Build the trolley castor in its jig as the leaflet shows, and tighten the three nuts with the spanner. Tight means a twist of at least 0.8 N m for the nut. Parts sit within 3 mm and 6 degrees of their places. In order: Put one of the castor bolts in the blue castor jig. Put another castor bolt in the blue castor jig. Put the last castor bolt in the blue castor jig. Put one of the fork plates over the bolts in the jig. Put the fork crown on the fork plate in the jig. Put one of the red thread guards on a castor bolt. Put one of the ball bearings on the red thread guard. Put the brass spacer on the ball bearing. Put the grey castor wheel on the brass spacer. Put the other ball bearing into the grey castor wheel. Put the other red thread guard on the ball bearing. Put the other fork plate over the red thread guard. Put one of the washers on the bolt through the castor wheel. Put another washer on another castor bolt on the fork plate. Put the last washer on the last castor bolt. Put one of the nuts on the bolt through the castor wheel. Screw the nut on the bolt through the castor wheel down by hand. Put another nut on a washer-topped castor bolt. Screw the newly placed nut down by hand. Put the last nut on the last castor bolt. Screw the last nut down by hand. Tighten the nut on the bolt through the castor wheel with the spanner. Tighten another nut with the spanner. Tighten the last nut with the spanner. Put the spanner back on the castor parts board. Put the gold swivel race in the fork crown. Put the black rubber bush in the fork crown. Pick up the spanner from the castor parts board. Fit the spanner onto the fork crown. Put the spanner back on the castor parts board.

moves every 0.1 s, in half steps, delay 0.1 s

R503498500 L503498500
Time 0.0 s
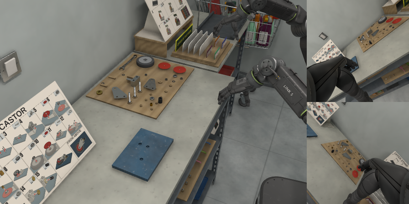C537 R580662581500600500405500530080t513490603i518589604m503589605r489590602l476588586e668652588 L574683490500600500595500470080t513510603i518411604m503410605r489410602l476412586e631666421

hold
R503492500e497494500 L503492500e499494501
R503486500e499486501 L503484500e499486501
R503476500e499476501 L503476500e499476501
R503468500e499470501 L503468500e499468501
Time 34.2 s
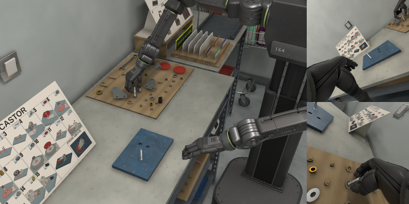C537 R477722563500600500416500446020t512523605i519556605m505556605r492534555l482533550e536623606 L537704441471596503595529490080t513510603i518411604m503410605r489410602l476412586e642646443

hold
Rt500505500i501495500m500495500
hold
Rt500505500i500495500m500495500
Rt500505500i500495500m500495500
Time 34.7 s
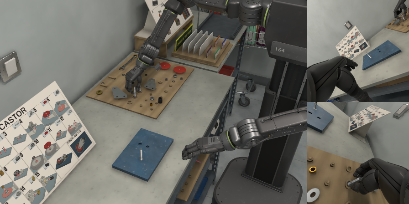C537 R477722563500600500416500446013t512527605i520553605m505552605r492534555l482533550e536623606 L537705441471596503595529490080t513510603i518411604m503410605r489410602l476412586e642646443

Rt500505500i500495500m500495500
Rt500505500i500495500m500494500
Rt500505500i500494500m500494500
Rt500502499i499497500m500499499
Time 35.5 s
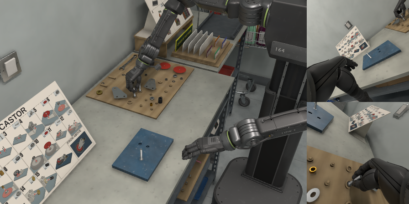C537 R477722563500600500416500446000t512533604i520546606m505545605r492534554l482533549e536623606 L537705441471596503595529490080t513510603i518411604m503410605r489410602l476412586e642646443

hold
hold
R503486500
R504472496
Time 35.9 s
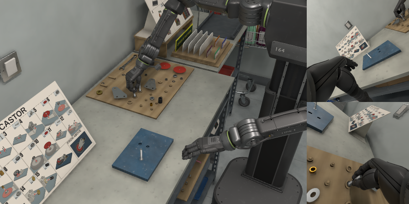C537 R477722563500600500416500446000t513534605i520546606m505544606r492534552l482534548e536623606 L537705441471596503595529490080t513510603i518411604m503410605r489410602l476412586e642646443

R507464478
R509464452
R512476417
R514488389500498500500
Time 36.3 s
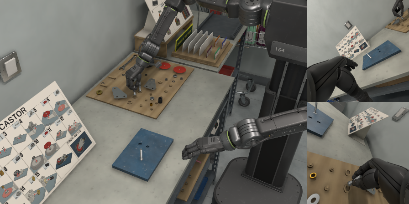C537 R477717560500600500416500446000t513534605i520546606m505544606r492534552l482534548e537620607 L537704441471596503595529490080t513510603i518411604m503410605r489410602l476412586e642646443

R514496368
R516498358m500499500r500501499l501500499
R518498354
R518496354
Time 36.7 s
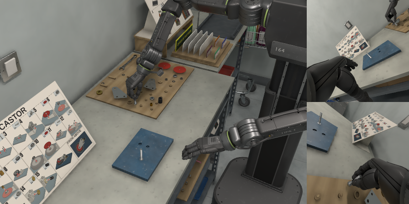C537 R479716538500600500417500445000t513534605i520546606m505543605r492534552l482534547e531624599 L537705441471596503595529490080t513510603i518411604m503410605r489410602l476412586e642646443

R517496357
R517496357499498501500
R517498357
R517498357
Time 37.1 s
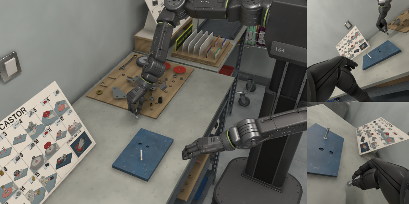C537 R482716512500600500417500445000t513534605i520546606m505543606r492535551l482534547e524629584 L537705441471596503595529490080t513510603i518411604m503410605r489410602l476412586e642646443

R518502369e479520388
R517504389e487520397
R512512420
R510516448
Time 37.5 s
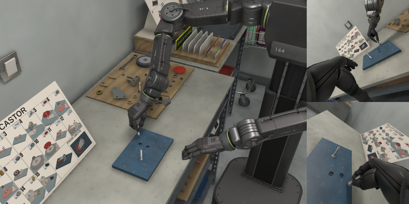C537 R485717489500600500417500444000t513534605i520546606m505543606r492535551l482534547e520633565 L537705441471596503595529490080t513510603i518411604m503410605r489410602l476412586e642646443

R507514475
hold
hold
hold
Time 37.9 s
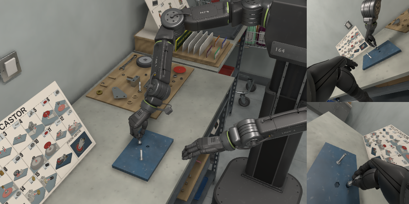C537 R486719482500600500417500444000t513534605i520546606m505543606r492535551l482534547e520636558 L537705441471596503595529490080t513510603i518411604m503410605r489410602l476412586e642645443

hold
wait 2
R505498503497510503500
R507498505494520505500
R508498506493528507500
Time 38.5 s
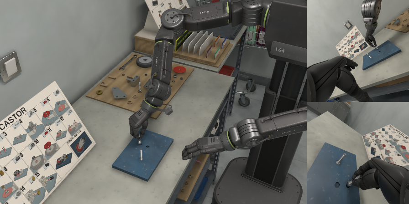C537 R486719482499600499415498447000t513534605i520546606m505543606r492535551l482534547e520636558 L537705441471596503595529490080t513510603i518411604m503410605r489410602l476412586e642645443

R508498506494530508500
R509498508494530508500
R508498506493528507500
R507498505494520505500
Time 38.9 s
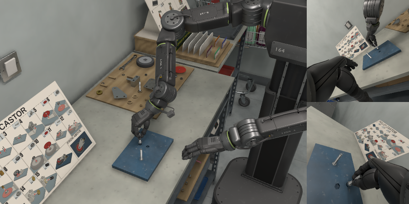C537 R487719483494600495407493463000t513534605i520546606m505543606r492535551l482534547e520638559 L537705441471596503595529490080t513510603i518411604m503410605r489410602l476412586e642645443

hold
hold
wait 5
R503500500500502500500
R500500500500504500500
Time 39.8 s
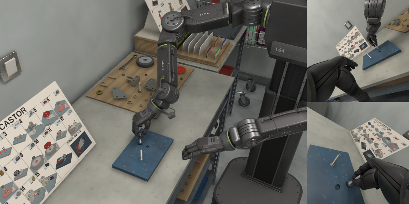C537 R487719483492599494405490469000t513534605i520546606m505543606r492535551l482534547e520639558 L537705441471596503595529490080t513510603i518411604m503410605r489410602l476412586e642645443

hold
hold
R503498500
hold
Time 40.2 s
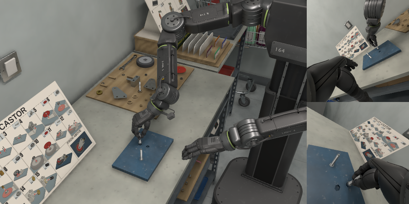C537 R487720483492599494405491471000t513534605i520546606m505543606r492535551l482534547e520639558 L537705441471596503595529490080t513510603i518411604m503410605r489410602l476412586e642645443

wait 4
R504498502
R504500502
R503502503
R501502501
R501502501
R503502500
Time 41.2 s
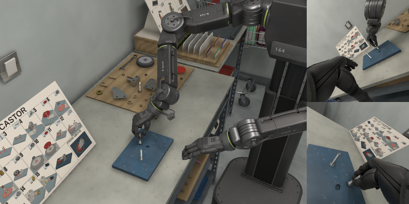C537 R487720483492599494405491471000t513534605i520546606m505543606r492535551l482534547e521639558 L537705441471596503595529490080t513510603i518411604m503410605r489410602l476412586e642645443

R504502502
R504502502
hold
hold
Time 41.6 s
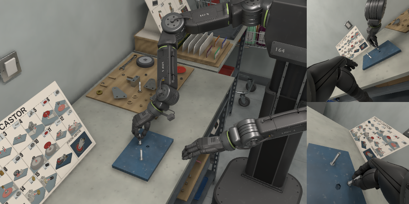C537 R487721483492599494405491471000t513534605i520546606m505543606r492535551l482534547e521640557 L537705441471596503595529490080t513510603i518411604m503410605r489410602l476412586e642645443

hold
Rm500499499
Rt500500499i500500499m500503499r500500501l500500501
Rt500493500i500507500m500510500r500499502
Rt500487500i500510500m500513500r500499504l500499502
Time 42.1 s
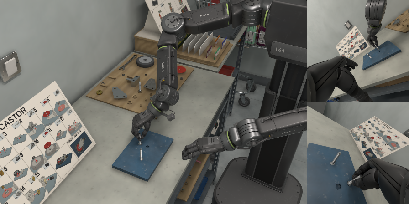C537 R487721483492599494405491471000t513534604i520547606m505544605r492535552l482534547e521640557 L537705441471596503595529490080t513510603i518411604m503410605r489410602l476412586e642645443

Ri500511499m500513500r500499502l500499502
Ri499507499m500510500r500500502
Ri499504499m500507501l500500501
Rm501504501
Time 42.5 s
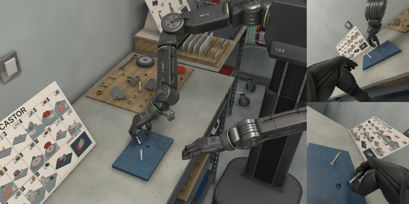C537 R487721483492599494405491471024t512522605i520559605m505559605r492534555l482533549e521640557 L537705441471596503595529490080t513510603i518411604m503410605r489410602l476412586e642645443

Ri500499500m501500500
Rm500497500
hold
Ri500499500
hold
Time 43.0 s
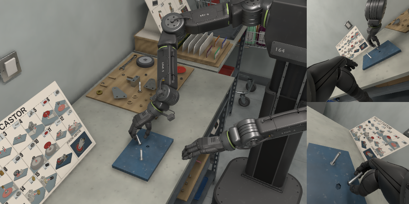C537 R487721483492599494405491471025t513521605i520559605m505559605r492534556l482533550e521640557 L537705441471596503595529490080t513510603i518411604m503410605r489410602l476412586e642646443

hold
R503480500
R503460500t500502500i500498500m500498500
R502434506t500504499i500499500m500498499e493468517
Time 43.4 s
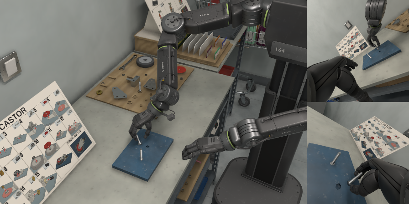C537 R487721483492599494405491471024t513521605i520558605m505558605r492534556l482533550e521640558 L537705441471596503595529490080t513510603i518411604m503410605r489410602l476412586e642646443

R502422520501498499500t501510497i499496499m500495498r499500498l500500499
R500436561501494499500t500501500i500500501m500499500r499500500l500500501
R499464605503490497500t500505499i500498500m500497500r500500499l500500499
R499486637503488497500t501509498i500495499m500495499r500500498l501500498
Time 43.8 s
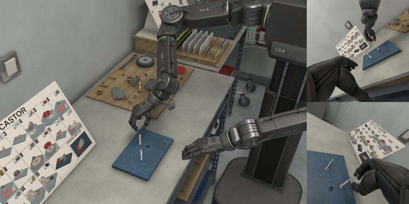C537 R486709487492600494405491470014t513528603i519555605m505554604r491534555l482533550e520633565 L537705441471596503595529490080t513510603i518411604m503410605r489410602l476412586e642646443

R499496650504486496500t500496501i501500500m500501501r500500501l501500500
R499502653504486496500i500502501l500500501
R499504653504486496500i500503501m500504501
R500506654504488496500
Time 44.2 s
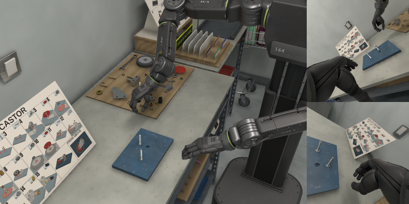C537 R485708512494600495408493462015t513526604i520555605m505554605r492533555l482533549e525628587 L537704441471596503595529489080t513510603i518411604m503410605r489410602l476412586e642646443

R500504654504488496500
R500502654503488497500e560462583
R500500652503488497500e561462572
R499500650502488496500e555458556
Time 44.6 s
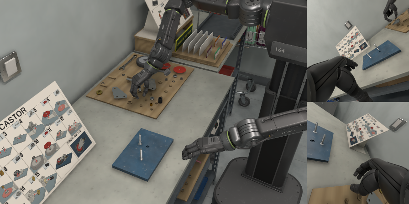C537 R485709539497600498411496455020t513523604i520556606m505556605r492534556l482533550e535621604 L537705441471596503595529490080t513510603i518411604m503410605r489410602l476412586e642646443

R498500646504488496500e540456537
R498504630504488496500
R499510610503490497500
R501522579
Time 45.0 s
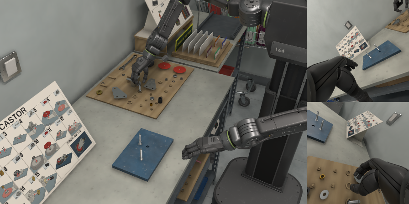C537 R484709564499600499414499448020t513523604i520556606m505556605r492534556l482533550e543613613 L537704441471596503595529490080t513510603i518411604m503410605r489410602l476412586e642646443

R500528551501496499500
R501522526
hold
hold
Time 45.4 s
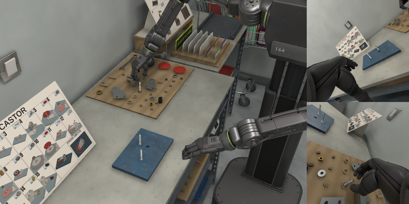C537 R483714575500600500416500445020t513523604i520556606m505556605r492534556l482533550e544613613 L537705441471596503595529490080t513510603i518411604m503410605r489410602l476412586e642646443

hold
hold
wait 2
R501510499
R500520494
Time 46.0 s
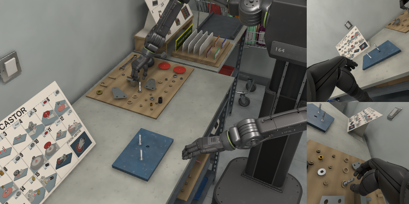C537 R483714576500600500416500445020t513523604i520556606m505556605r492534556l482533550e544613613 L537705441471596503595529490080t513510603i518411604m503410605r489410602l476412586e642646443

R499528493
R499530493
R499524496
R500518497
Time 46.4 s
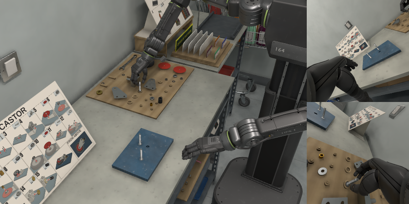C537 R483719575500600500416500445020t513523604i520556606m505556605r492534556l482533550e543618613 L537705441471596503595529490080t513510603i518411604m503410605r489410602l476412586e642646443

R501512499
R503510500
hold
hold
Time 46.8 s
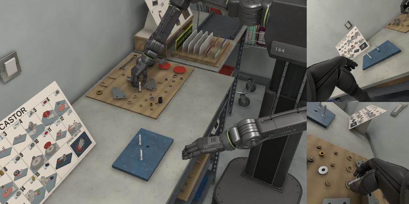C537 R482722574500600500416500445020t513523604i520556606m505556605r492534556l482533550e542621613 L537705441471596503595529490080t513510603i518411604m503410605r489410602l476412586e642646443

hold
R503498500
hold
Rt500503500i500496500m500497500
Rt500505500i500494500m500495500
Rt500505500i500494500m500495500
Rt500505500i500494500m500495500
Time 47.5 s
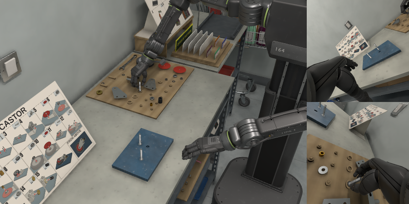C537 R482722574500600500416500445015t513525605i520552606m505553605r492534556l482533550e542621613 L537705441471596503595529490080t513510603i518411604m503410605r489410602l476412586e642646443

Rt500504500i500494500m500495500
Rt500505500i500493500m500495500
Rt500505500m500495500
Rm500495500
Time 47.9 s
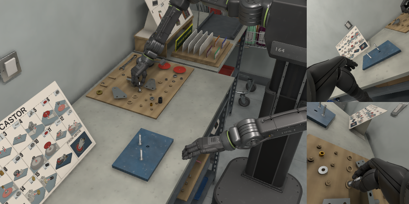C537 R482722574500600500416500445003t513531605i520545606m505547606r492534556l482533550e542621613 L537705441471596503595529490080t513510603i518411604m503410605r489410602l476412586e642646443

Rt500504498i499497498m500498498r500500499
Ri499498499m500499498r500500498l500500498
hold
Rm500498499r500500498
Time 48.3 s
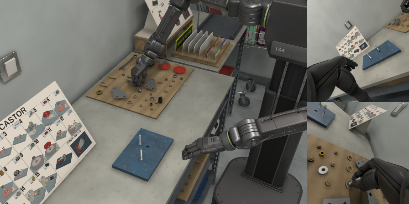C537 R482722574500600500416500445000t513532604i520542605m505546605r492534555l482533549e542621613 L537705441471596503595529490080t513510603i518411604m503410605r489410602l476412586e642646443

hold
hold
R503484500r500501499l501501499
R504470496
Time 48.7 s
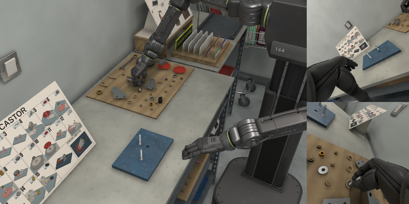C537 R482722574500600500416500445000t513532604i520543605m506546605r492534553l482533548e542621613 L537705441471596503595529490080t513510603i518411604m503410605r489410602l476412586e642646443

R506460476
R507460451
R512470414
R517482386
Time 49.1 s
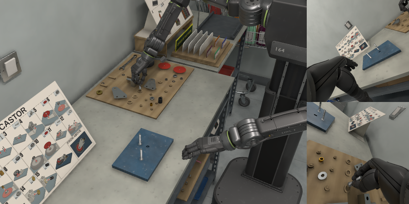C537 R483716571500600500416500446000t513532604i520543605m506546605r492534552l482534547e542617612 L537704441471596503595529490080t513510603i518411604m503410605r489410602l476412586e642646443

R520488362
R522488353499498501500
R522488350
R521490348
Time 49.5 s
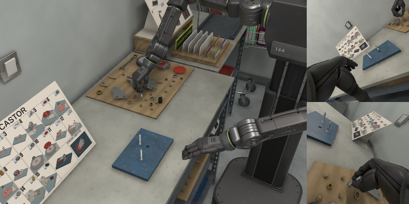C537 R486714548500600500416500445000t513532604i520543605m506546605r492534552l482534547e537620607 L537705441471596503595529490080t513510603i518411604m503410605r489410602l476412586e642646443

R520490344
R517490341
R518492342500498500500
R520494344
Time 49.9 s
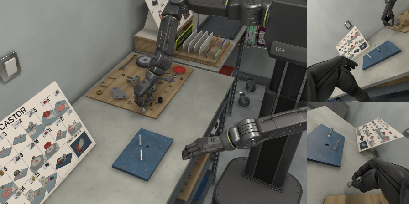C537 R489713521500600500416500445000t513532604i520543605m506546605r492534552l482534547e528626593 L537705441471596503595529490080t513510603i518411604m503410605r489410602l476412586e642646443

R521492348e461524377
R520492354
R518502372
R516516395
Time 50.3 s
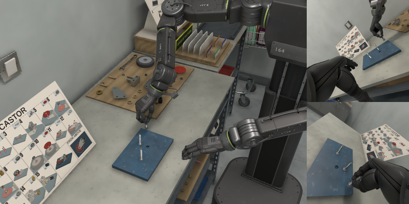C537 R492712494501600500417501444000t513532604i520542605m506546605r492534552l482534547e521631572 L537705441471596503595529490080t513510603i518411604m503410605r489410602l476412586e642646443

R513534433
R508540464
R505530488
hold
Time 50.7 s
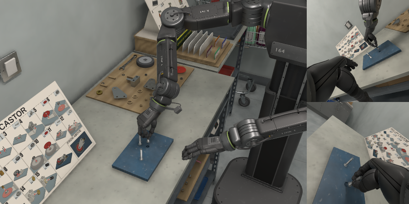C537 R494717479500600500417501444000t513532604i520542605m506546605r492534552l482534547e520635558 L537705441471596503595529490080t513510603i518411604m503410605r489410602l476412586e642645443

hold
hold
hold
hold
hold
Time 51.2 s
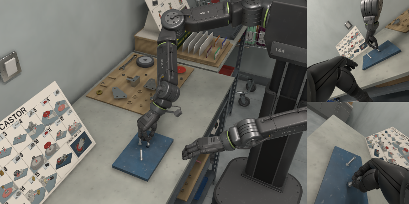C537 R494719478500600500417500444000t513532604i520542605m506546605r492534552l482534547e520636557 L537705441471596503595529490080t513510603i518411604m503410605r489410602l476412586e642646443

R501502504492500509500
R502506506486500515500
R502504506488500513500
R504502504493500507500
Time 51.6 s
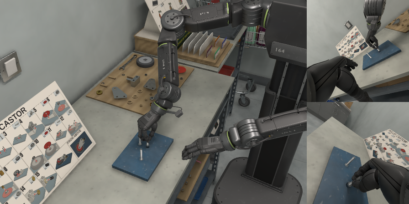C537 R494719479496600496417495444000t513532604i520542605m506546605r492534552l482534547e520637558 L537705441471596503595529490080t513510603i518411604m503410605r489410602l476412586e642646443

hold
Rt499502500m499497499r500500499
hold
R503498500
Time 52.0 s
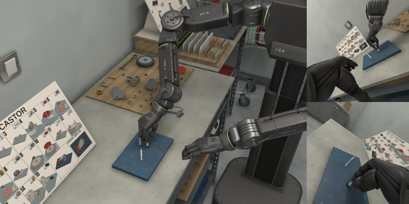C537 R494720479493600493417491445000t513532604i519542605m505546605r492534552l482534547e520638559 L537705441471596503595529490080t513510603i518411604m503410605r489410602l476412586e642646443

Rt500504499i500499500
hold
hold
R501498499503500495500
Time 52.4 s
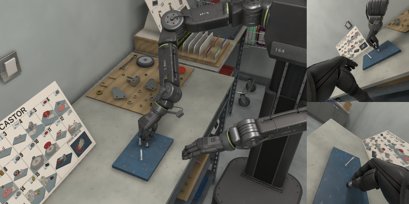C537 R494720479493600493417491445000t513532605i520542606m505546605r492534552l482534547e520638559 L537705441471596503595529490080t513510603i518411604m503410605r489410602l476412586e642646443

R500498497506500492500
R500496497506500492500
R501496499
hold
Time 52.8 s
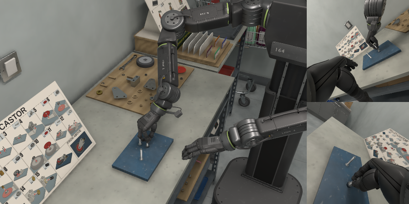C537 R493720478497600496417496444000t513532605i520542606m505546605r492534552l482534547e520637558 L537705441471596503595529490080t513510603i518411604m503410605r489410602l476412586e642646443

hold
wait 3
R504496502500498500500
R507496502500496500500
hold
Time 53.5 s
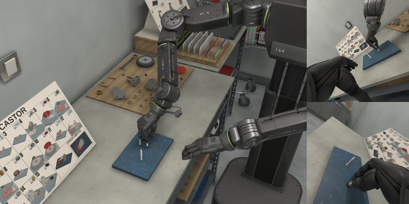C537 R494720479498600496417496444000t513532605i520542606m505546605r492534552l482534547e520637558 L537705441471596503595529490080t513510603i518411604m503410605r489410602l476412586e642646443

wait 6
R501496501
R501498501
R501500501
R503502500
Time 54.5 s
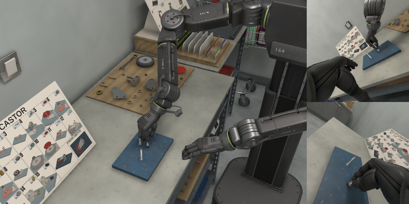C537 R494720479498600496418496443000t513532605i520542606m505546605r492534552l482534547e520637558 L537705441471596503595529490080t513510603i518411604m503410605r489410602l476412586e642646443

R503502500
R503502500
R503502500
R504502502
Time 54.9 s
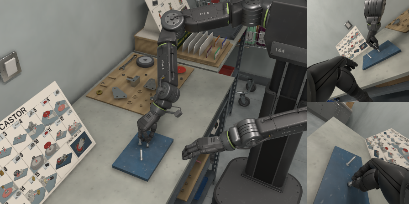C537 R494721479498600496418496443000t513532605i520542606m505546605r492534552l482534547e520637558 L537705441471596503595529490080t513510603i518411604m503410605r489410602l476412586e642646443

R504502502
hold
hold
R503498500
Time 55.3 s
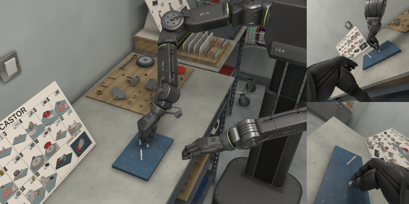C537 R494721479498600496418496443000t513532605i520542606m505546605r492534552l482534547e520638558 L537705441471596503595529490080t513510603i518411604m503410605r489410602l476412586e642646443

hold
hold
Rt500502499m500498499
Rt500501500i500499500m500499500
